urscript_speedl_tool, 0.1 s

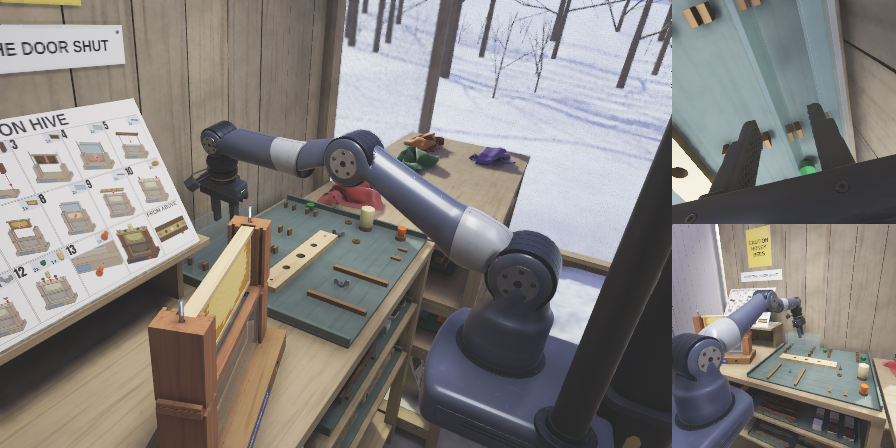R -231 523 1069, 0 98 20, -89 -9 44, 41. Base. Camera 639, 4 43 90, 100 -9 0

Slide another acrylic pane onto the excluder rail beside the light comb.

speedl(in_tool([0.000, 0.000, 0.000, 0.00, 0.00, 0.00]), a=5)
rq_move(254)
set_base([0.000, 0.000, 0.00])
